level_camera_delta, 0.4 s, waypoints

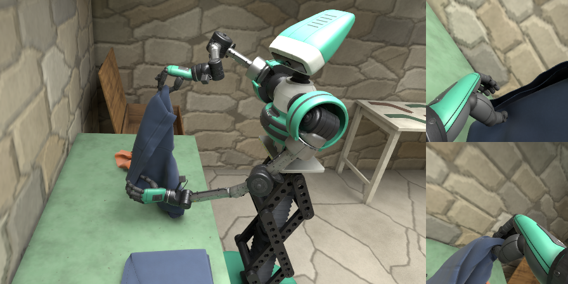R -151 408 1136, -57 82 4, -82 -57 5, 0, tips 15 34 123, 22 49 125, 4 44 124, -12 47 122, -28 85 110. L -232 788 1078, -76 -12 64, 64 1 77, 52, tips 15 -13 124, 21 -80 125, 4 -80 125, -12 -81 122, -27 -83 109. Base. Camera 1750, 5 47 88, 99 -11 0

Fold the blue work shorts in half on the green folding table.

R501499500500500500500t504532485i496477488m501492495r500501500 L499500501500500500501t500500500i500499500m500500500r500500500l500500500 B500500500
